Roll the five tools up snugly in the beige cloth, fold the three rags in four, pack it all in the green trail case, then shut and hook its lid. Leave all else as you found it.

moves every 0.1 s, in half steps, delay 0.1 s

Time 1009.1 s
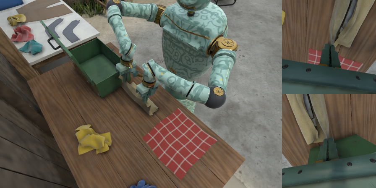C554 R474681405485598488424481438002e460607478 L502680369485598487577520561002e573633339

R514498512 L514496512
hold
hold
hold
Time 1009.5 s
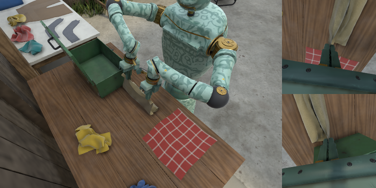C554 R477680408484598488424480438002e460605480 L506679372484598487576520561002e574632339

R502498501
hold
hold
hold
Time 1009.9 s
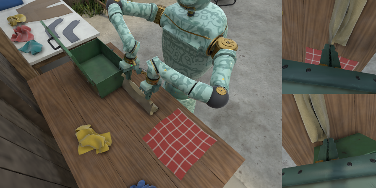C554 R477680408484598488424480438002e460605480 L505679372484598487576520561002e574632339

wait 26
R502494501 L502494501
R502490501 L502490501
R504488502 L503488504
R504488502 L503488504
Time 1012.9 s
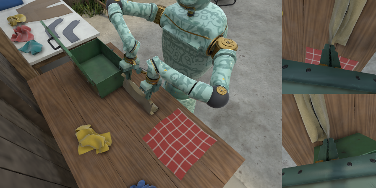C554 R478679408484598488424480438002e460605480 L506678372484598487576520561002e574631339

R503488504 L504488502
R503488504 L502488501
hold
L501496503
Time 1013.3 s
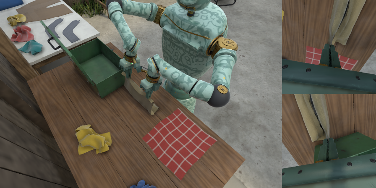C554 R478677409484598488424480438002e461604481 L506676372484598487576520561002e574629339

L502498501
hold
hold
hold
hold
hold
R500498500
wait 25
R502494501 L501496503
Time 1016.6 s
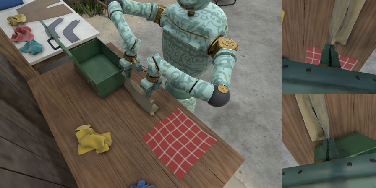C554 R478677409484598488424480438002e461603481 L506676372484598487576520561002e574629339

R504490502 L503492504
R503488504 L504490502
R503490504 L504490502
R504490502 L503492504
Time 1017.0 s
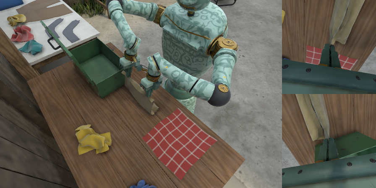C554 R478675409484598488424480438002e461603481 L506674373484598487576520561002e575628339

R504490502 L503492504
R504492502 L502494501
hold
hold
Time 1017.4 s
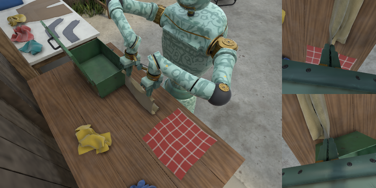C554 R479673409484598488424480438002e461602481 L507673373484598487576520561002e575627339

hold
hold
hold
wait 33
R512502511499502502500 L514502512499500502500
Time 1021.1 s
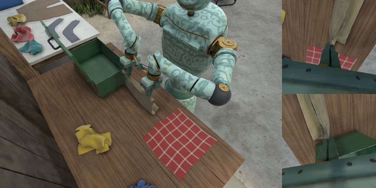C554 R479673409484598488424480438002e461602481 L507673373485598487576520561002e575627339

R527508523496502503500 L528506523498500504500
R540514532496500503500 L542510532
R546520537496500503500 L546516537498500504500
R546526537498500504500 L545522539496500503500
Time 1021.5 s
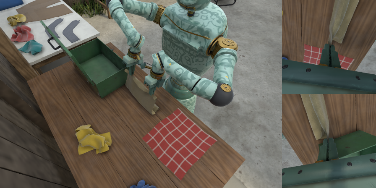C554 R484675413483597486424478439002e461601483 L512675377483597486576522561002e577627338

R545530536498500504500 L545528536496500503500
R544534533496500503500 L543532535498500504500
R542538532496500504500 L541538534498500504500
R538544531 L538544531496500503500
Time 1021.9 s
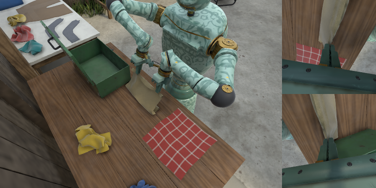C554 R493682421480597484424474440002e460603482 L521681385480597484575526561002e578628337

R533548528498500504500 L535548529496500504500
R530552524497500505500 L530552524496500504500
R526556520495500506500 L526554520496502504500e494548504
R521560515495500506500 L520558517496502504500
